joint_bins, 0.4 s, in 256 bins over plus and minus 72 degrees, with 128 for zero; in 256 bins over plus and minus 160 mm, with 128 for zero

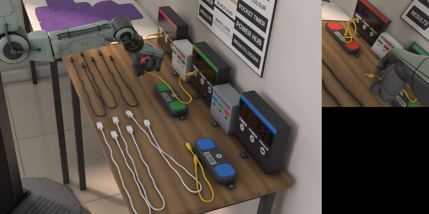R joints -46 -2 99 15 -62 -20, 356 392 836, -5 3 -100, 43 90 1, 0, tips 22 43 128, 25 66 131, 8 54 77, -13 51 68. Torso joints 755. Base. Camera 1005 -902 1702, -34 75 -57, 90 43 4

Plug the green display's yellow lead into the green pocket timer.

114 127 129 76 142 133 1 128 131 126 129 126 126 128 128 127 128 128 128 128 128 128 128
